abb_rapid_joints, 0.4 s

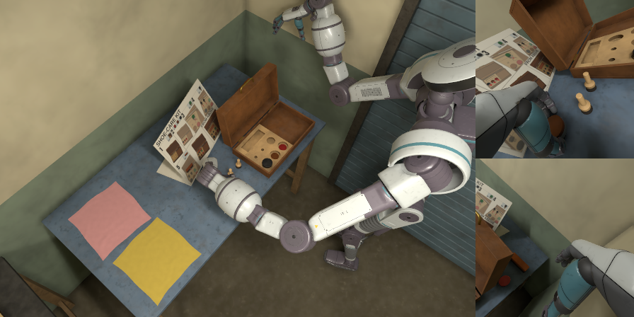R joints 49 13 27 105 11 -112 -23, 677 -484 344, 0 0 -100, 100 0 0, 119, tips 21 -14 152, 30 130 154, 6 130 155. L joints 58 37 -54 68 83 -56 -45, 787 235 28, 0 0 -100, -54 84 0, 59, tips 21 -18 153, 30 -98 154, 6 -98 155. Torso joints 554. Base. Camera 351 987 1608, 20 -48 -85, -93 -37 0
T_ROB_R: MoveAbsJ [49.5,12.6,26.6,104.9,11.1,-112.1,-23.3], vmax, fine, tool0;
T_ROB_R: g_MoveTo 119.0;
T_ROB_R: Set_thumb [21.3,-13.5,151.9];
T_ROB_R: Set_index [30.0,129.6,153.6];
T_ROB_R: Set_middle [5.7,130.2,154.5];
T_ROB_L: MoveAbsJ [58.0,37.2,-53.7,68.0,82.7,-55.6,-45.1], vmax, fine, tool0;
T_ROB_L: g_MoveTo 59.5;
T_ROB_L: Set_thumb [21.4,-18.2,153.2];
T_ROB_L: Set_index [30.0,-97.7,154.4];
T_ROB_L: Set_middle [5.7,-98.3,154.6];
Set_torso [553.7];
Set_base [0.0,0.0,0.0];

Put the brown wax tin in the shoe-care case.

T_ROB_R: Set_thumb [21.3,-10.5,152.9];
T_ROB_R: Set_index [30.0,126.6,154.6];
T_ROB_R: Set_middle [5.7,126.7,154.5];
T_ROB_L: MoveAbsJ [57.9,37.2,-53.7,67.9,82.6,-55.4,-45.1], vmax, fine, tool0;
T_ROB_L: g_MoveTo 55.5;
T_ROB_L: Set_thumb [21.4,-21.7,153.2];
T_ROB_L: Set_index [30.0,-94.8,154.3];
T_ROB_L: Set_middle [5.7,-94.8,154.6];
